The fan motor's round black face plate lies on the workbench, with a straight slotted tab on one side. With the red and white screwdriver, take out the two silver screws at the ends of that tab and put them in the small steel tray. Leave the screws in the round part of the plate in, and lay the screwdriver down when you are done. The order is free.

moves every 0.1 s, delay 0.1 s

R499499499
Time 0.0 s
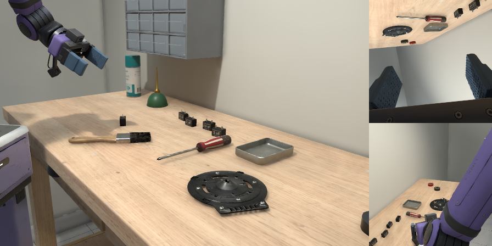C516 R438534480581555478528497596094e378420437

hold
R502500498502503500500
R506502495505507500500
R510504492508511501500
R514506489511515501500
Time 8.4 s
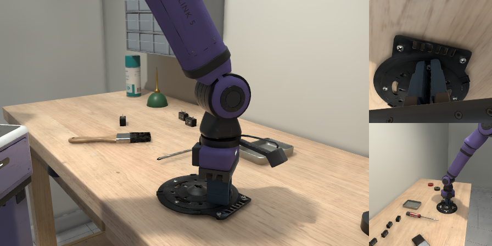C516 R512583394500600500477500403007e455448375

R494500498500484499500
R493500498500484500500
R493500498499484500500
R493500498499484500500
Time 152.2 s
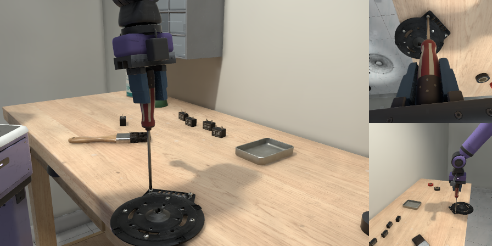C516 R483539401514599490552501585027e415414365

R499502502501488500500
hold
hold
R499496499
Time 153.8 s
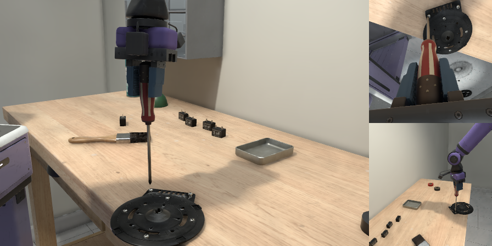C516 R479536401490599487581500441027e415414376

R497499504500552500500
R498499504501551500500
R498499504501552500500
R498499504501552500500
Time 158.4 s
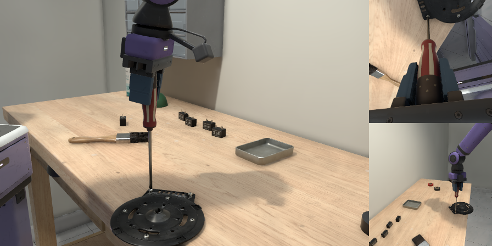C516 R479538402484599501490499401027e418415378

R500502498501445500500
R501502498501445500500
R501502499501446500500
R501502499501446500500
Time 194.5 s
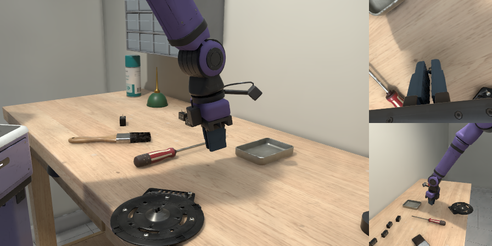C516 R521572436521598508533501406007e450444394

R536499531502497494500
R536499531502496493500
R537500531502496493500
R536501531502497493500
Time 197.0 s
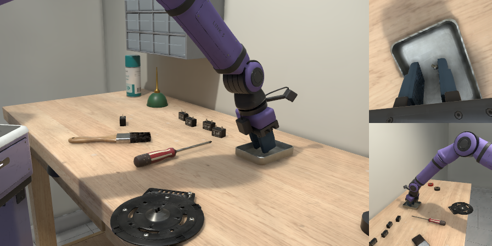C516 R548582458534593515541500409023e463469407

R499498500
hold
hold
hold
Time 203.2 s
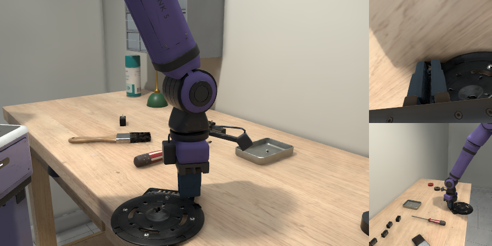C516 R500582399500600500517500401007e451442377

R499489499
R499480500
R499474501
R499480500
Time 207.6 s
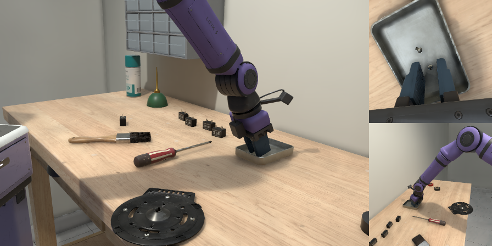C516 R544582452534593515539500408024e461464405

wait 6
R499499500
hold
hold
hold
R497479498
R496462494500498500500
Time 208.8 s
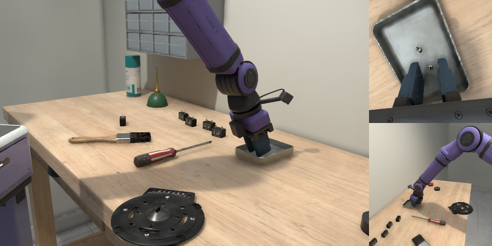C516 R543579451534593514539500408024e460462404

R492465486498489500500
R487482476496481500500
R484490471495476500500
R483495469495475501500
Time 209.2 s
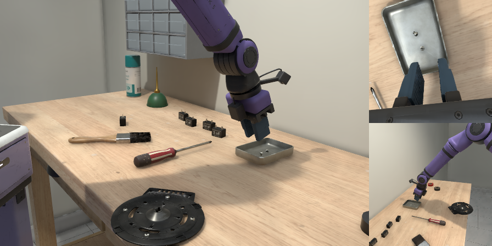C516 R538568441529594519564495423024e458453390

R483497467495475501500
R482498467495475501500
R482498467495475501500e500501452
R482498466495475501500e499502453
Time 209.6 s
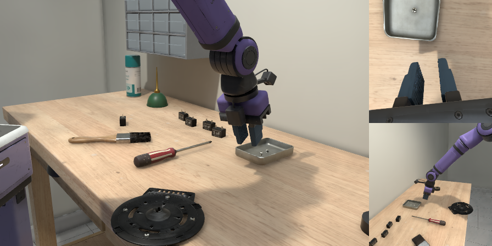C516 R532568429522595521586492449024e458451370

R482498467495476501500e497502458
R482498467494475501503
R482498467494475501500
R482498467495475501500
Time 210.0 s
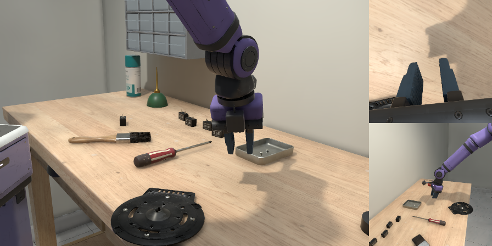C516 R523567412512597520599490489027e455451353

R483498466495475501500
R483498466495476501500
R482497468495476501500
R482497468495475501500
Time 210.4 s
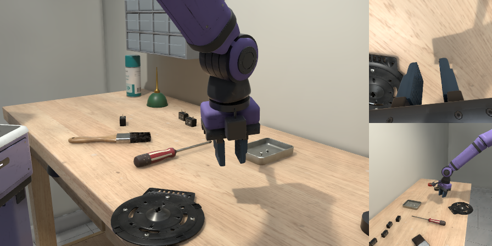C516 R516566398504599516596492527027e451452339

R483497467495475501500
R483497466495475501500
R483497466494475501500
R483498468494476501500e488501477
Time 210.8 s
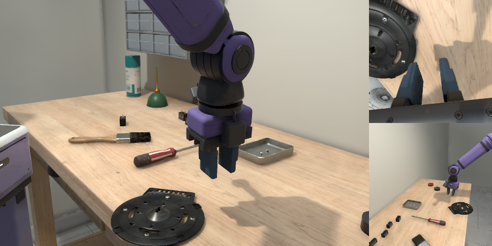C516 R509565383498600508579496561027e446451328

R484502470495478501500e490503478
R486507473496481501500
R492505485498488500500
R496501495499496500500
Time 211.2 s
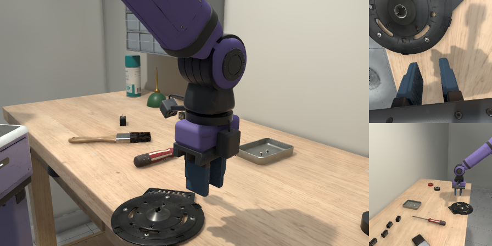C516 R505567374496600504563499577027e442452321

hold
hold
R493511507498500498500
R488523513497500496497
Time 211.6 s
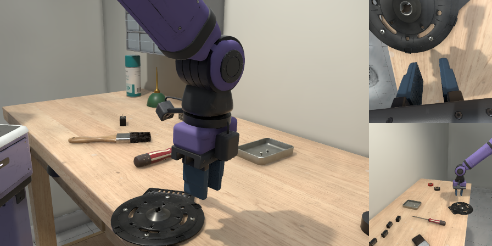C516 R504569374497600502563500578027e443452322

R489529513498500497500
R492530508
R495525504
R498515502
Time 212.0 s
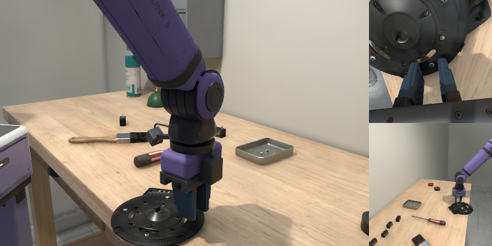C516 R500582378500600500563500578024e449456327

R499507501
hold
hold
R499502500500500499497
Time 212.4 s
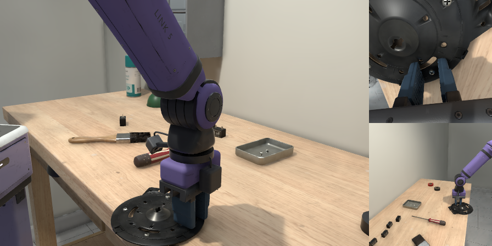C516 R500583378499600500563500578024e450457327

R499503501
R500503501500500500478
hold
hold
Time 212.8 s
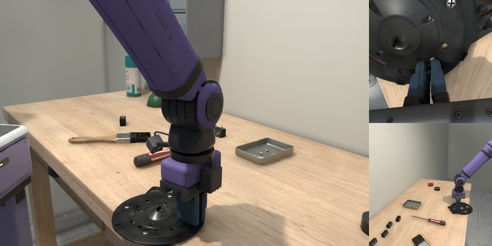C516 R501583378499600501563500578007e450457327

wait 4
R499503500499500500500
R499503500499500502500
hold
R500503501500501502500
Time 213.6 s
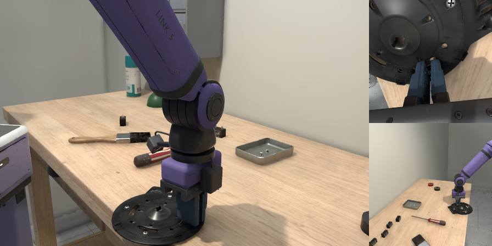C516 R501583378497600500563502578007e450458327

R502503502
R505503505500502501500
R508503507500504500500
R510503509500506500500
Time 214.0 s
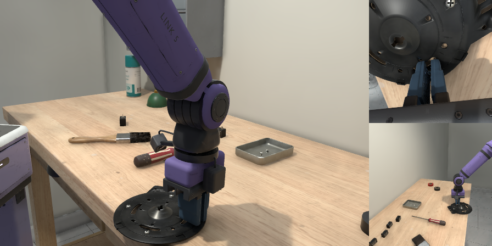C516 R503583380496600500566502575007e452459328

R511503510500508500500
R512503511500509500500
R509503508500507500500
R506503506500505500500
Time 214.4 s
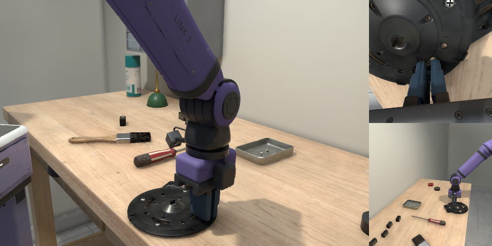C516 R507583384496600501574502567007e454460332

R503503503500503500500
R501503502
hold
hold
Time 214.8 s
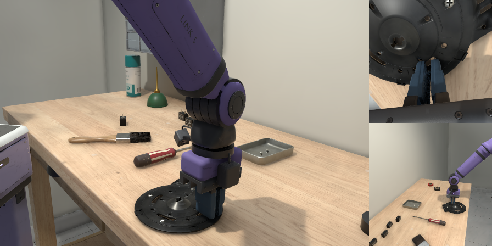C516 R508583384497600501576502566007e454461332

R499503502500504500500
R499503504500509500500e503503503
R498503505500513501500
R498503506500517501500
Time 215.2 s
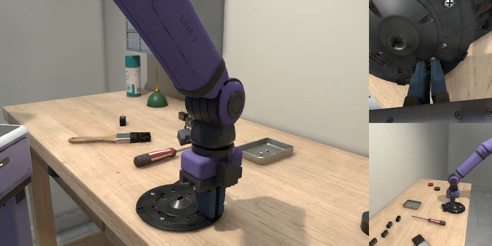C516 R508583385497600501584502554007e455460334

R497503507500519501500
R497503508500519501500
R497503507500519501500
R497503507500519501500
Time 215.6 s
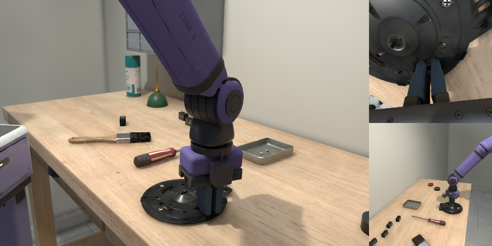C516 R508583388497600502596502528007e455457339

R496502507501519501500
R496502507501519501500
R497502507500518501500
R497502508500519500500
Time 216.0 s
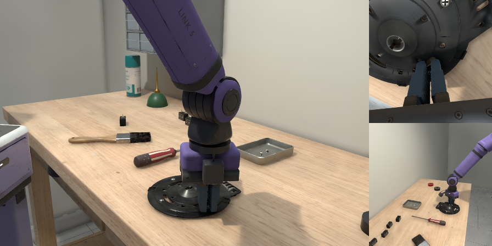C516 R508583390498600502600502504007e455455344

R496502508501519500500
R496502507501519501500
R497502507501519501500e502500507
R497502507501518500500
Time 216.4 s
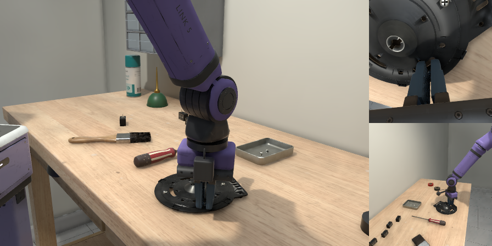C516 R507583392499600503596502472007e455453349

R497502507501519500500
R497502508501519501500
R497502508501519500500
R497502507501518500500
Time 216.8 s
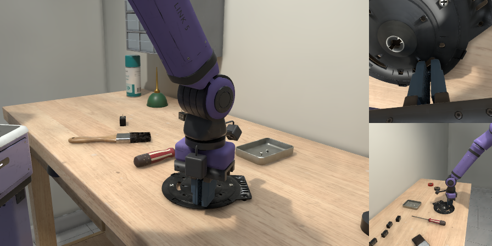C516 R506583394500600503586502449007e455450355

R497502507502518500500
R498502507502519500500
R497502507501519500500
R497502508501519500500
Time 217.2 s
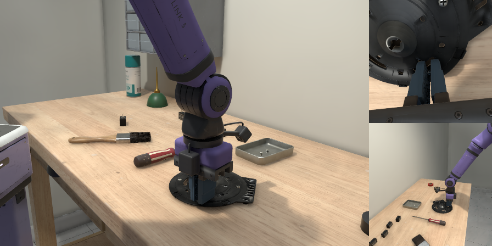C516 R506583397501600503569502427007e455448361

R497502507501519500500
R497502507501518500500
R497502507501518500500
R497502508501519500500
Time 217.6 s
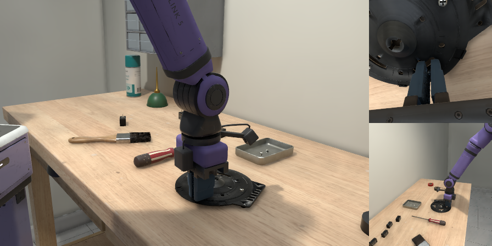C516 R505583399501600503546502411007e454447367

R497502508501519500500
R498502507501518500500
R498502507501518500500
R498502507501519499500
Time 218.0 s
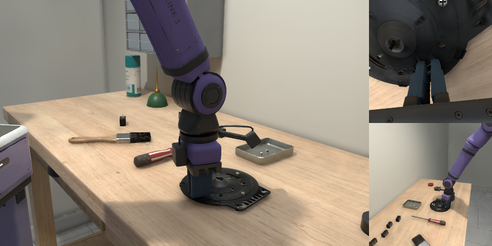C516 R504583402502600502516502401007e454445374

R498502507501519499500
R497502507501518500500
R498502507501516500500
R498501506501513499500
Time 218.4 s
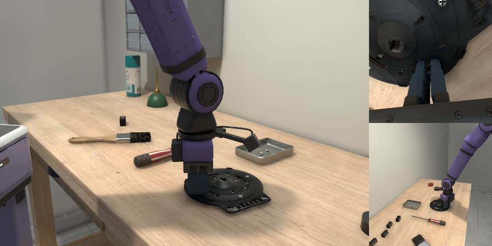C516 R504584404502600501493502400007e453444380

R498501505501511499500
R498501504501508500500
hold
hold
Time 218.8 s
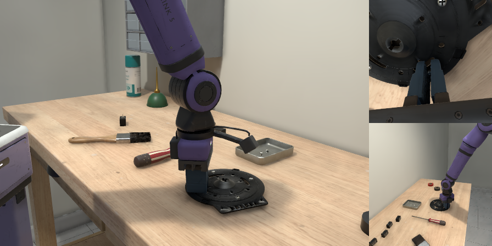C516 R504584405503600501481502402007e452444383

hold
R499501501500500501500
R499500501499500502500
R499499501
R499498501500500501517e502501496
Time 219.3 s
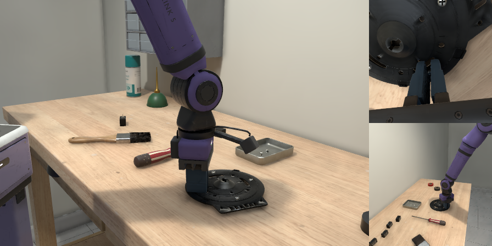C516 R504584405501600500481500402007e452444383

Re501501495
hold
hold
R500498500500500500505
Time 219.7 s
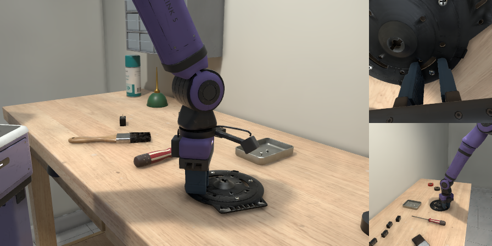C516 R504583405500600500481500402023e453445382

R500496500
R499493500500500500514
R498485500
R497476500500499499513
